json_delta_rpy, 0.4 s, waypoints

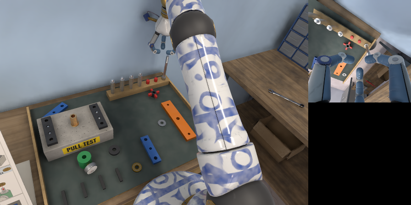R 645 -197 975, -2 1 -100, 1 -100 -1, 28, tips 0 -22 133, 20 11 133, -19 11 132. Base. Camera 42 229 1453, 56 -40 -73, -47 -88 11

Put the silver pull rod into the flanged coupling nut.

{"arm": {"position": {"x": 10.4, "y": -31.8, "z": -6.2}, "rotation": {"roll": 0.0, "pitch": -0.6, "yaw": 1.3}, "thumb": {"thumb_x": 0.0, "thumb_y": -0.5, "thumb_z": -0.1}, "index": {"index_x": 0.2, "index_y": 0.0, "index_z": -0.1}, "middle": {"middle_x": 0.1, "middle_y": -0.1, "middle_z": 0.0}}}
